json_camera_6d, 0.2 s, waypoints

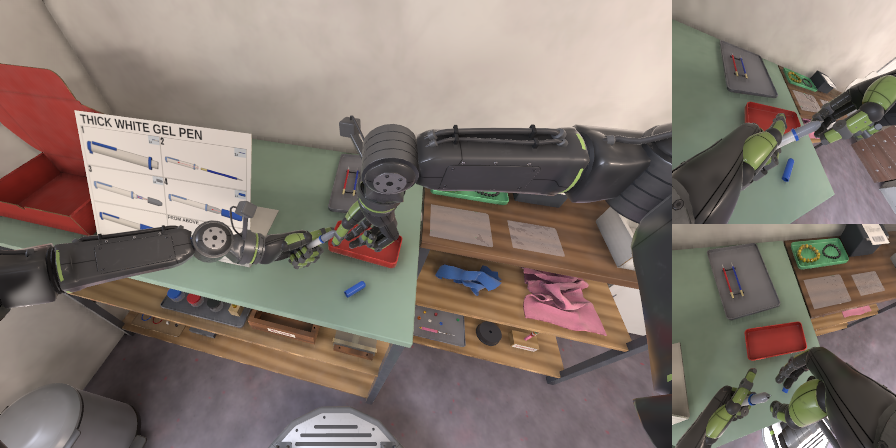R 19 29 526, -58 60 56, 70 1 71, 24, tips 15 27 125, 24 66 126, 6 66 126, -10 40 66, -21 39 59. L -18 89 568, 79 61 0, -38 50 -78, 0, tips 54 -100 78, 23 -46 56, 5 -44 53, -12 -42 47, -29 -45 52. Base. Head 0 49. Camera 568, 0 -66 -76
{"right": {"position": [0.019, 0.029, 0.526], "rotation": [-0.422, -0.801, 0.424, 0.700, 0.010, 0.714], "gripper": 0.024, "thumb": [0.015, 0.027, 0.125], "index": [0.024, 0.066, 0.126], "middle": [0.006, 0.066, 0.126], "ring": [-0.010, 0.040, 0.066], "little": [-0.021, 0.039, 0.059]}, "left": {"position": [-0.018, 0.089, 0.568], "rotation": [0.477, -0.618, -0.625, -0.379, 0.497, -0.781], "gripper": 0.000, "thumb": [0.054, -0.100, 0.078], "index": [0.023, -0.046, 0.056], "middle": [0.005, -0.044, 0.053], "ring": [-0.012, -0.042, 0.047], "little": [-0.029, -0.045, 0.052]}, "base": [0.000, 0.000, 0.000], "head": [-0.001, 0.854]}

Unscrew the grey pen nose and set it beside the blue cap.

{"right": {"position": [0.016, 0.022, 0.521], "rotation": [-0.280, -0.824, 0.493, 0.739, 0.142, 0.658], "gripper": 0.024, "thumb": [0.015, 0.026, 0.125], "index": [0.024, 0.067, 0.125], "middle": [0.006, 0.066, 0.126], "ring": [-0.010, 0.041, 0.065], "little": [-0.021, 0.039, 0.059]}, "left": {"position": [-0.018, 0.089, 0.568], "rotation": [0.477, -0.617, -0.625, -0.379, 0.498, -0.780], "gripper": 0.000, "thumb": [0.055, -0.100, 0.078], "index": [0.023, -0.047, 0.055], "middle": [0.005, -0.046, 0.052], "ring": [-0.012, -0.043, 0.046], "little": [-0.029, -0.045, 0.052]}, "base": [0.000, 0.000, 0.000], "head": [-0.002, 0.853]}
